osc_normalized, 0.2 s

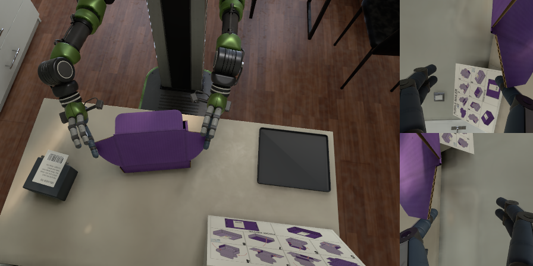R 626 -140 231, 85 52 -8, 7 4 100, 108, tips 0 -63 145, 12 62 147, -12 62 147. L 554 194 231, 99 -14 -9, -9 1 -100, 108, tips 0 63 145, 12 -62 146, -12 -62 147. Base. Camera 879 193 1034, -39 -3 -92, -12 99 2

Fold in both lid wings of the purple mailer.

[-0.047, 0.008, -0.015, 0.000, 0.000, 0.000, -0.71, 0.000, 0.000, 0.000, 0.000, 0.000, 0.000, 0.000, 0.000, 0.000, -0.039, -0.020, -0.015, 0.000, 0.000, 0.000, -0.72, 0.000, 0.000, 0.000, 0.000, 0.000, 0.000, 0.000, 0.000, 0.000, 0.000, 0.000, 0.000]
